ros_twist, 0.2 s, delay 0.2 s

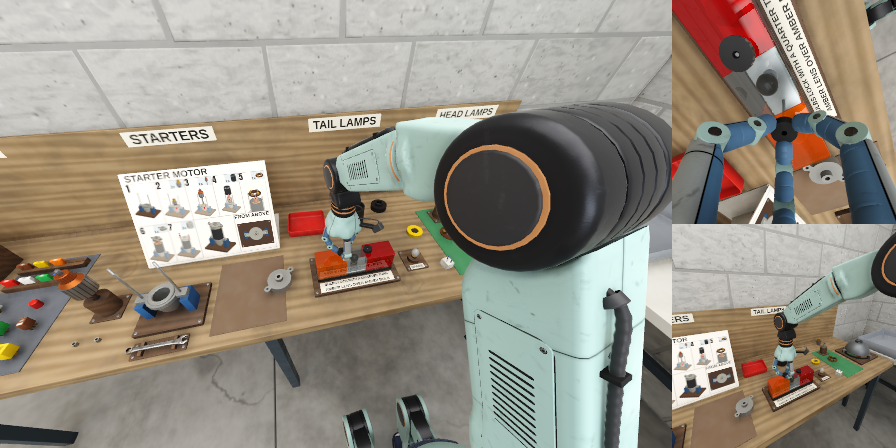R 463 84 113, -1 0 -100, -52 86 1, 19, tips 0 -17 145, 15 8 145, -16 9 145. Base. Camera 61 192 615, 71 -16 -69, -22 -98 0

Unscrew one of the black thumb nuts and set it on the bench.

twist: {linear: {x: 0.000, y: 0.000, z: 0.000}, angular: {x: 0.00, y: 0.00, z: 0.00}}
gripper: {position: 0.004}
thumb: {thumb_x: 0.000, thumb_y: 0.023, thumb_z: -0.010}
index: {index_x: -0.020, index_y: -0.015, index_z: -0.014}
middle: {middle_x: 0.023, middle_y: -0.016, middle_z: -0.015}
cmd_vel: {linear: {x: 0.000, y: 0.000}, angular: {z: 0.00}}
